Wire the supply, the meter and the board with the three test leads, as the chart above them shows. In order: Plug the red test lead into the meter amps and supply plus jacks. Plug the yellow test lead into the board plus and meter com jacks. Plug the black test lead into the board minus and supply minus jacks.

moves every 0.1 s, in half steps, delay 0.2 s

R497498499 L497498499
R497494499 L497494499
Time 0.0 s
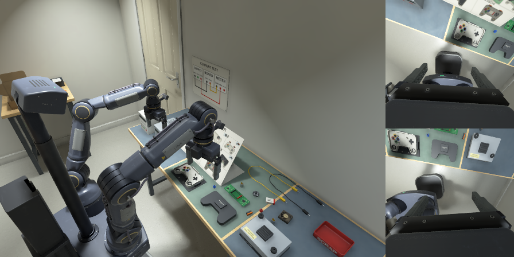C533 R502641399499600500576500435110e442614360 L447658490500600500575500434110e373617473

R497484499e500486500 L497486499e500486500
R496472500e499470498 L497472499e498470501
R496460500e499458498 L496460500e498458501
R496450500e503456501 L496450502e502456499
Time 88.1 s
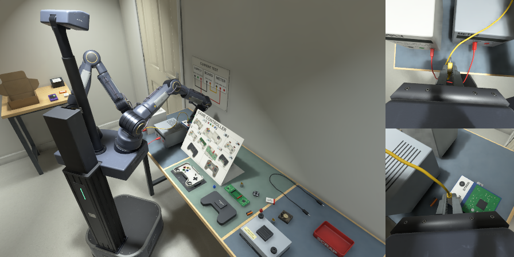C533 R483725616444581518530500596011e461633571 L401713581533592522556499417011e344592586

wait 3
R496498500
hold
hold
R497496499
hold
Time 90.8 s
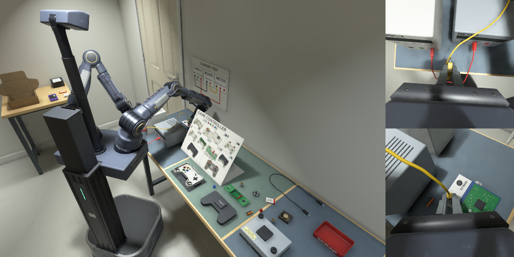C533 R484728619444581517530500596011e462638572 L400713580533592522556500417011e344592586

R501508497
R501510497
R501514497
R501514497499500498500
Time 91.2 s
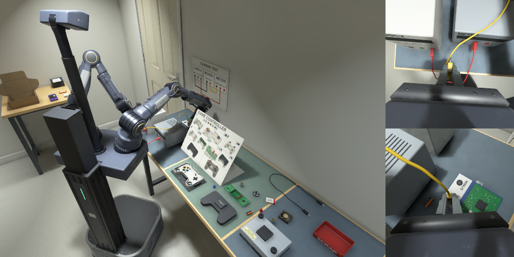C533 R484730619443581517529500596011e463639572 L400713580533592522556500417011e344592586

R501514497
R500516496
R498516496499500498500
hold
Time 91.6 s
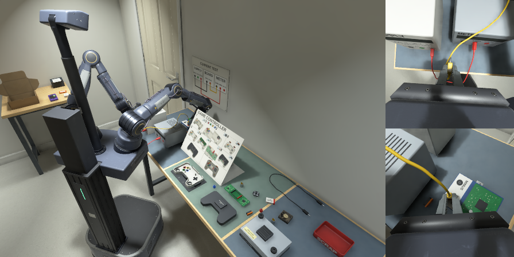C533 R484730619442580517529501596011e463640572 L400713580533592522556499417011e344592586

R498516496
R498518496497500499500
hold
hold
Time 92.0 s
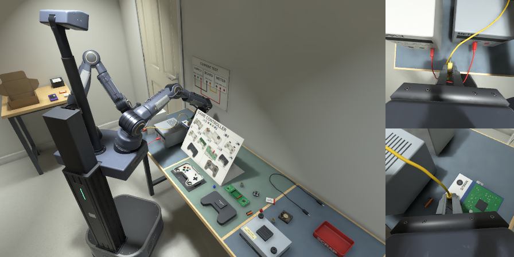C533 R484730619442579517529500596011e464641571 L400713580533592522556499417011e344592586

hold
hold
R499500498499500498500
R498500496
hold
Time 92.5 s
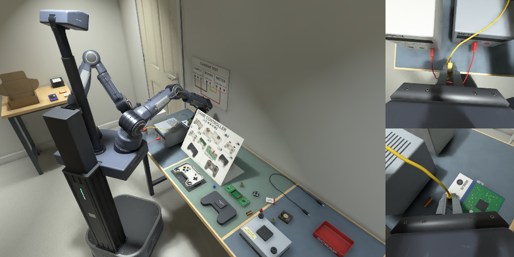C533 R484731619441579517529501596011e464641571 L401713581533592522556499417011e344592586

hold
R498498496
R498496496
hold
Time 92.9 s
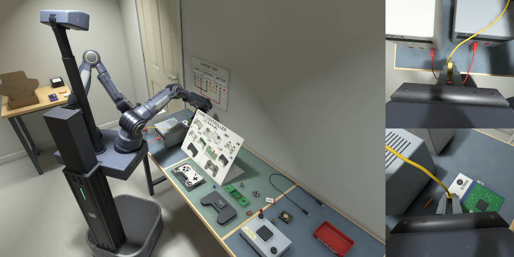C533 R484731619442579517529501596011e464641571 L401713581533592522556499417011e344592586

hold
R498496496499500498512
hold
hold
